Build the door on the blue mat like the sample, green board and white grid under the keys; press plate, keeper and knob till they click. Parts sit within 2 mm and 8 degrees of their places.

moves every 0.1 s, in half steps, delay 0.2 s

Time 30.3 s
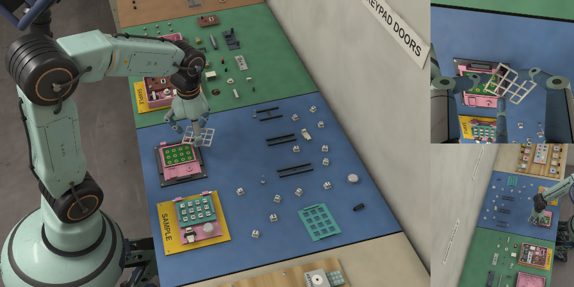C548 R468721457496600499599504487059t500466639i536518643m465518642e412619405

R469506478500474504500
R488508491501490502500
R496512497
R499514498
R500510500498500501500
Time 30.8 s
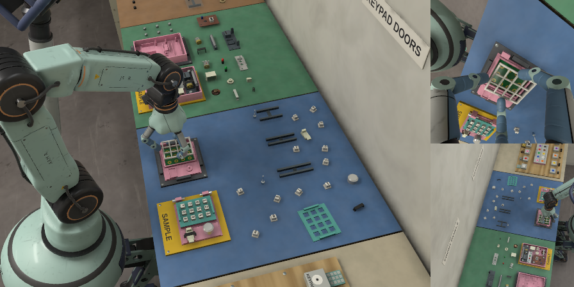C548 R456722447494600499597506522059t500466639i536518643m465518642e401619397

hold
hold
hold
hold
hold
hold
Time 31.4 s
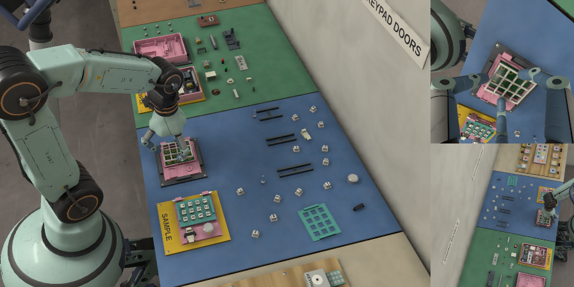C548 R456723447494600498597506522059t500466639i536518643m465518642e402619398

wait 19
R502506499499500503500
R502512499498498505500
R503512501
R502510499
R500508500
R500506500
hold
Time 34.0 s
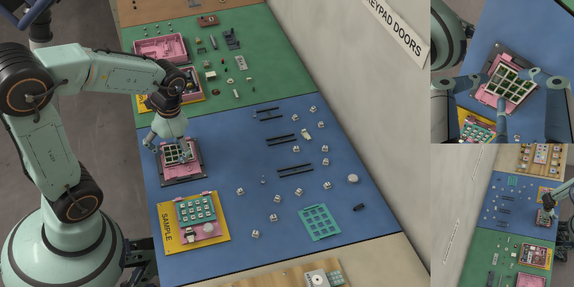C548 R456726447491600498597509523059t500466639i536518643m465518642e404619400

R500502500
hold
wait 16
Rt500500501i493498499m506499499
Rt500496503i497500501m503501501
Rt500491506i501503503m499503503
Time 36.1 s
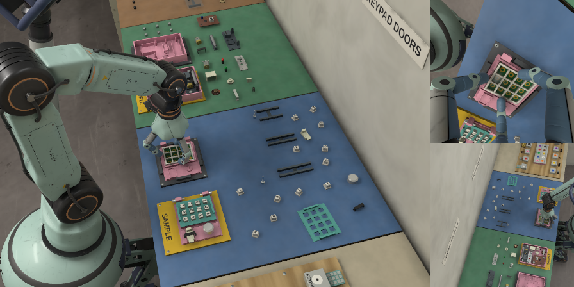C548 R456727447492600498597509523059t500466639i536518643m465518642e405619400

Rt500491506i503504503m497504504
Ri503504503
Ri504504503m495505503
R500502500i504504502
R500500500i504504502m495506502
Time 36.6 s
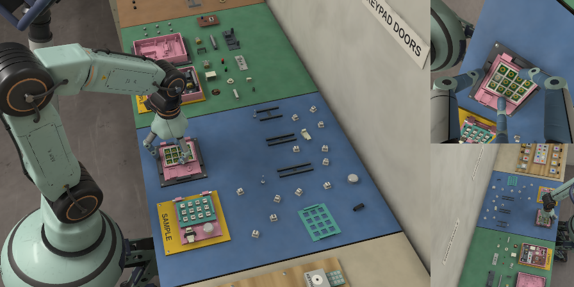C548 R456726447492600498597508523067t500456646i536520646m465519645e404619400

R500494500i503504501
R500486500m496504501
R500482500i500500499m500500499
R500480500i499498499m502498499
R499484498
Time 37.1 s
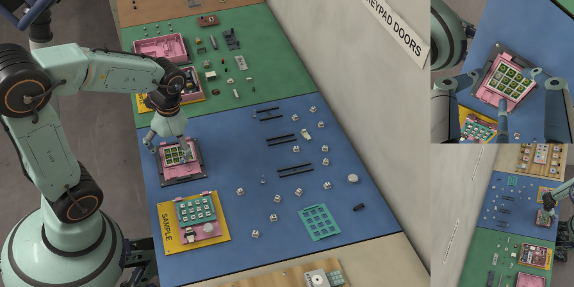C548 R456724447492600498597509523076t500456646i540524648m460525648e403619399

Rm501498500
Ri499499500
hold
hold
R500498500t500507494i490494487m510494486
R503496501t500511489i490494486m511494486
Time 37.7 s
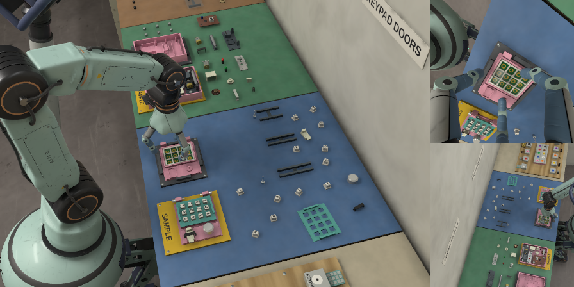C548 R456721447492600498597509523072t500456646i538522647m462522647e402619398

R512496498t500511487i491495488m509495488
R526498493t500509492i491495496m509495496
R553500484501498497500i491495499m509495499
R581500477t500503499i491495500m509495500
R605500471501498497500t500503500i495497500m505497500
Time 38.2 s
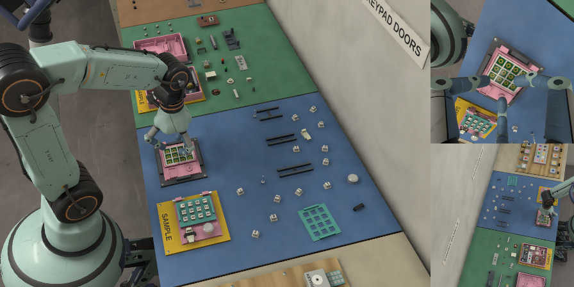C548 R460721446492600498597509523040t500471633i524514633m476514633e403619400

R618502466501496497500t500506500i497498500m503498500
R626500464500496496500t500507500
R629500465500496496500
R626500464499496494500t500500499i499499499m501499499
R626502464501496493500t500502498i494497497m506497497
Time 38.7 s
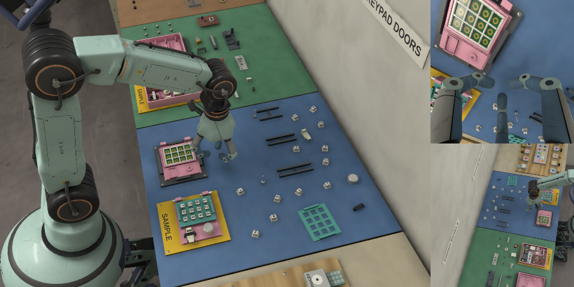C548 R490720437493600499596507526025t500478633i517510633m483510633e417620412

R625500465502496495500t500502500i499500500m501500500
R626500464500496496500t500503499i496498498m504498498
R629500465500496496500t500501501i503501501m497502501
R627502466500496496500
R623502466501496493500
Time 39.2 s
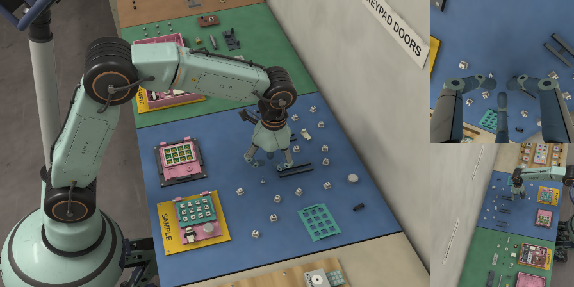C548 R524720427496600499596504529017t500481632i513508631m487508631e442629416

R615502468i501501501
R596504474500498496500
R572510481
R541518491501498497500
R517528497
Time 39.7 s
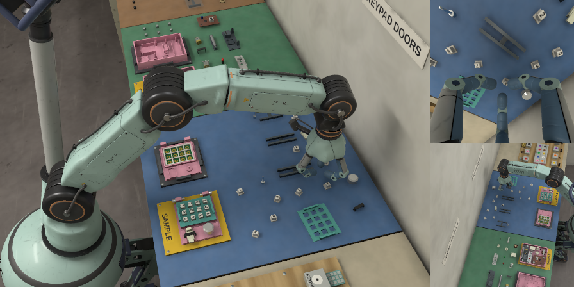C548 R554721419499600500595501532022t500481633i516509633m484510632e466647415

R504528500
R500524500499500498500
hold
R498504501
hold
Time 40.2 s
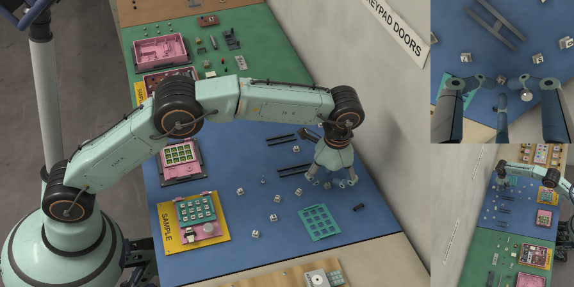C548 R557728418500600500594500533022t500481633i516509633m484510632e471653414

hold
R502508499
R503516496500502500500
R501518497
R500514500
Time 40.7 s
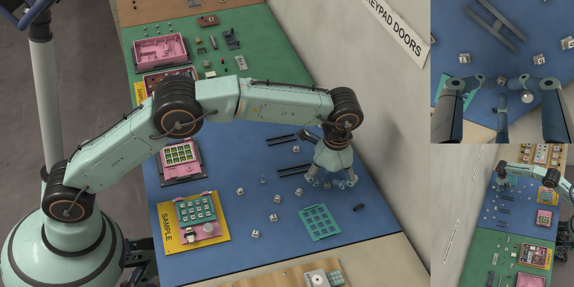C548 R557729418500600500595500533022t500481633i516509633m484510632e471653414

R500508500
R500504500
hold
hold
Rt500505500i496497500m504498501
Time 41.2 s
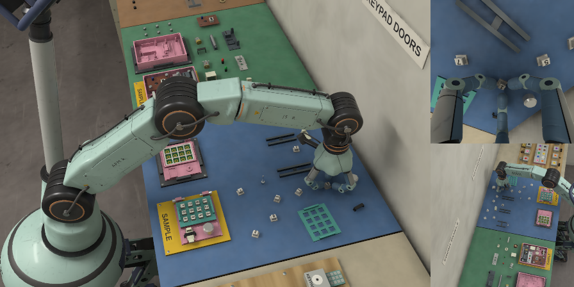C548 R557732417500600500595500532022t500481633i516509633m484510632e471654414

hold
Rt500505500i495497500m504497500
Rt500504500i495498500m505497500
Rt500504500i495498500m505497500
Rt500504500i495497500m505497500
Rt500499500i498498500m503498500
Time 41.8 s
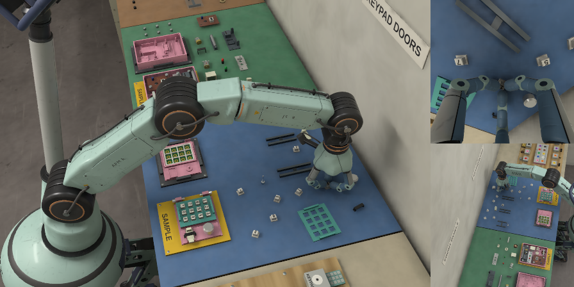C548 R557732417500600500595500532009t500488633i511506633m489507633e471654414

Rt500502498i496498497m504498497
Rt500504496i493497494m506497494
Rt500507495i492496493m508496493
R500500500
R500490500t500506496
R500480500
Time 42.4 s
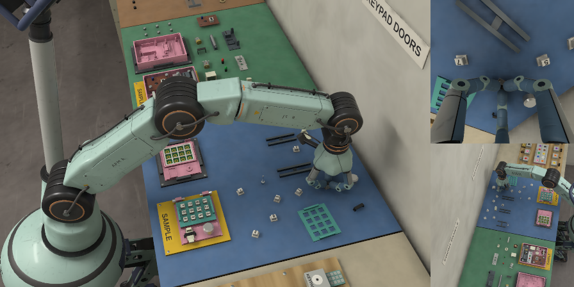C548 R557732417500600500595500532007t500488633i509505633m490506633e471654414

R498468501m508495494
R494460501500496500500
R477460508500488500500
R455468518500480500500
R426482532500468500500
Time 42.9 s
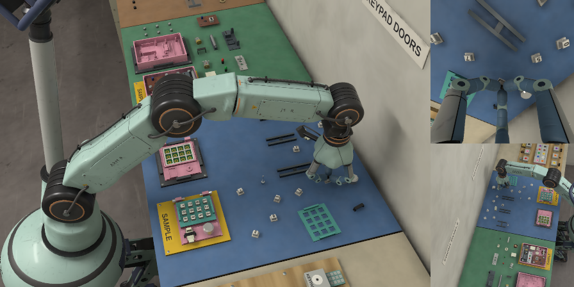C548 R556724418500600500594500534007t500488633i509505633m490506633e470652414

R402492541500454500500
R387498545500448500500
R379500547498446501500
R377500550499444503500
R379500549501444502500
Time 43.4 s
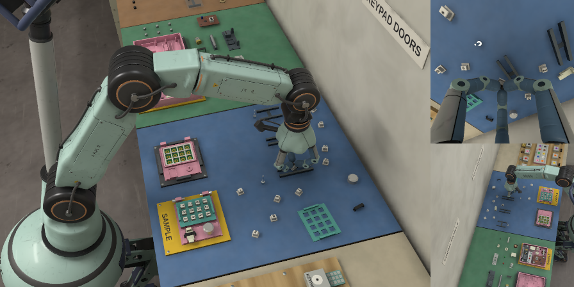C548 R532721428501600500574499567007t500488633i509505633m490506633e451635417

R379500549501444502500
R379500549499446503500
R380500548499446503500
R380500548501446502500
R380498548501444502500
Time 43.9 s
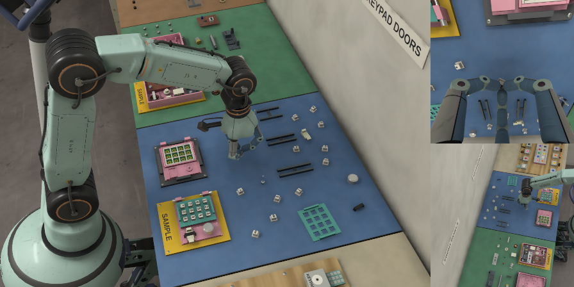C548 R499721441501600499531500595007t500488633i509505633m490506633e426623415

R387498547501446502500
R403500540501456502500
R425502530499466503500
R456506520499480503500
R479514512501490502500
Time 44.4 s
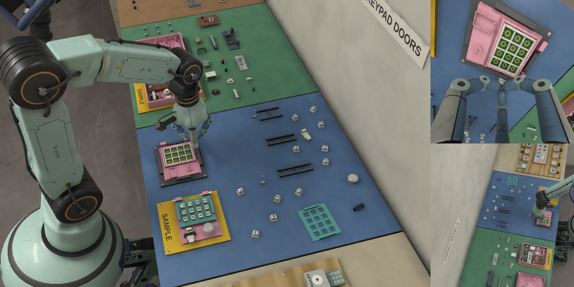C548 R470721453501600500485500599007t500488633i509505633m490506633e409619405

R493518504
R498518501501500502500
hold
hold
R500500500
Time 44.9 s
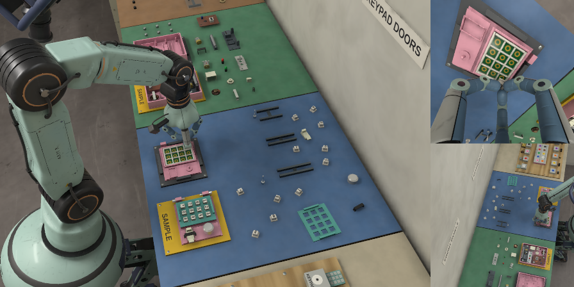C548 R466725455500600500478500598007t500488633i509505633m490506633e409619403

hold
R500502500
R500508500502500499500
R500514500504500495500
R499514498
R499510498
R500508500
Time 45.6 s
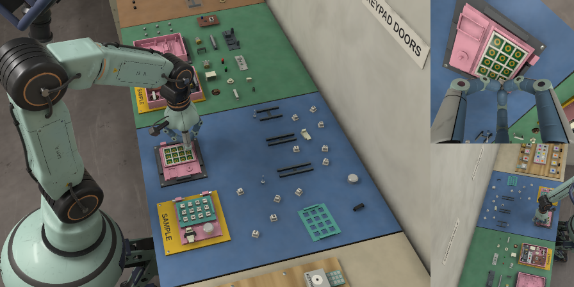C548 R466726455502600502478499598007t500488633i509505633m490506633e409619403

hold
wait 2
Rt500503498i496497497m504497497
R500498500t500501500i499500500m501500500
R500496500t500498500i502501500m498501500
R500492500t500495500i504502500m496502500
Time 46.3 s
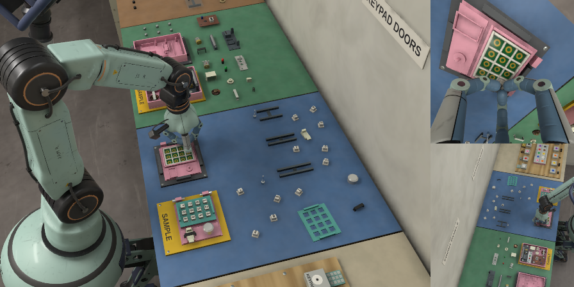C548 R466728455502600502478499598007t500488633i509505633m490506633e410619404

R500486500t500492500i508505500m493504500
R500482500t500495500i506504500m495503500
R501476502
R504472500
R518480499i500500499
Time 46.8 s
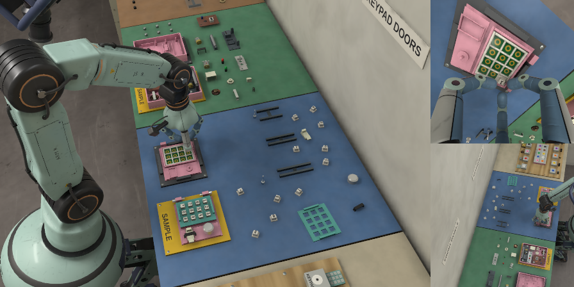C548 R465724455502600502478499598021t500481633i516509633m484509633e408619403

R537490497500502500500m500500499
R567496497501506502500
R596500495498508501500
R613502494498508501500
R621500492500508500500
